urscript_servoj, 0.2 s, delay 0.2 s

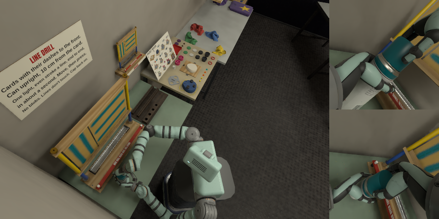R joints 90 33 -54 93 86 -115 104, 589 -17 189, -2 -3 -100, 100 5 -2, 49, tips 13 9 104, 18 71 105, 3 71 105. L joints 37 14 -32 96 -17 -26 145, 600 -38 127, 41 -91 5, -91 -41 2, 57, tips 6 -3 104, 16 -85 105, 5 -61 105. Torso joints 169. Base. Camera 446 288 1481, -12 -53 -84, -99 7 10
servoj([1.5639, 0.5829, -0.9475, 1.6233, 1.5061, -2.0123, 1.8118]) # right
rq_move(99) # right
set_thumb([0.013, 0.009, 0.104]) # right
set_index([0.018, 0.071, 0.105]) # right
set_middle([0.003, 0.071, 0.105]) # right
servoj([0.6428, 0.2430, -0.5660, 1.6788, -0.3041, -0.4499, 2.5315]) # left
rq_move(74) # left
set_thumb([0.006, -0.003, 0.104]) # left
set_index([0.016, -0.085, 0.105]) # left
set_middle([0.005, -0.061, 0.105]) # left
set_torso([0.169])
set_base([0.000, 0.000, 0.0000])

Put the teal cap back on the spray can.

servoj([1.5412, 0.5731, -0.9561, 1.6098, 1.4733, -1.9849, 1.7932]) # right
rq_move(146) # right
set_thumb([0.016, 0.043, 0.095]) # right
set_index([0.017, 0.050, 0.101]) # right
set_middle([0.004, 0.060, 0.104]) # right
servoj([0.6479, 0.2429, -0.5633, 1.6664, -0.3038, -0.4410, 2.5334]) # left
rq_move(122) # left
set_thumb([0.010, -0.032, 0.103]) # left
set_index([0.014, -0.068, 0.108]) # left
set_middle([0.005, -0.055, 0.103]) # left
set_torso([0.168])
set_base([0.000, 0.000, 0.0004])
